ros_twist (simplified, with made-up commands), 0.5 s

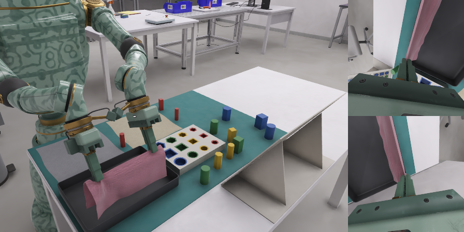R 694 -111 904, 46 0 -89, 89 -1 46, 2. L 697 66 906, 46 -1 -89, -89 1 -46, 2. Base. Camera 1198 -311 1367, -64 59 -49, 67 74 1

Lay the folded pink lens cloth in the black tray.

right_twist: {linear: {x: 0.015, y: 0.002, z: -0.042}, angular: {x: 0.00, y: 0.00, z: 0.00}}
right_gripper: {position: 0.005}
left_twist: {linear: {x: 0.016, y: -0.001, z: -0.041}, angular: {x: 0.00, y: 0.00, z: 0.00}}
left_gripper: {position: 0.004}
cmd_vel: {linear: {x: 0.000, y: 0.000}, angular: {z: 0.000}}
